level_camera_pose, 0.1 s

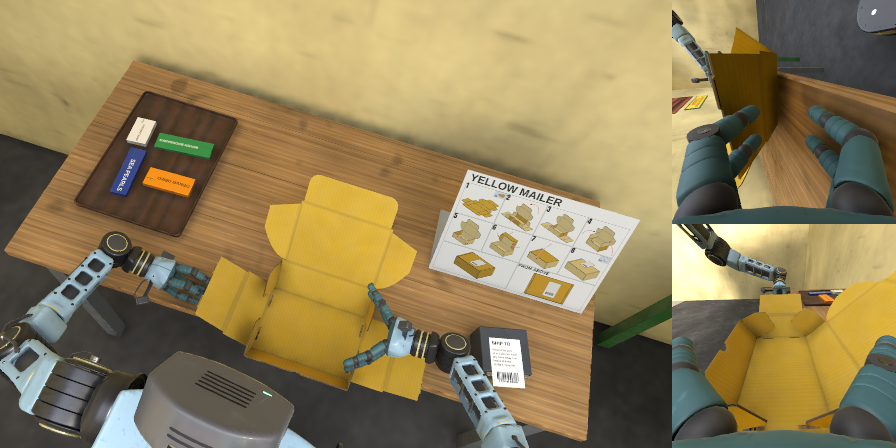R 162 1149 365, -94 18 31, 31 1 95, 112, tips 19 -92 114, 19 93 114, -19 93 114, -19 -93 114. L -198 1235 465, 88 40 -27, -38 92 12, 50, tips 18 33 132, 19 -33 131, -19 -34 131, -19 33 131. Base. Camera 2085, 9 88 47, 99 -10 0
R541787341406518531531501595112t500500500i500500500m500500500r500500500 L451809366588540473462592512050t500500500i500500500m500500500r500500500 B500500500

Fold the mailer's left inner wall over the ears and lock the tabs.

R541788341406517531531501595112t500498498i500502499m500501499r500499499 Li500501500
